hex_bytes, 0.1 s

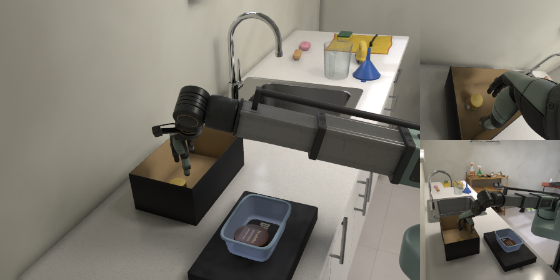R -113 592 951, 1 100 0, -29 0 96, 57, tips 15 11 124, 24 83 125, 6 82 125, -10 40 66. Camera 728, -4 49 87, 100 7 0

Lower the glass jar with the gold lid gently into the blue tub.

81383E86C80080080066F800800800800800800800800800800800800
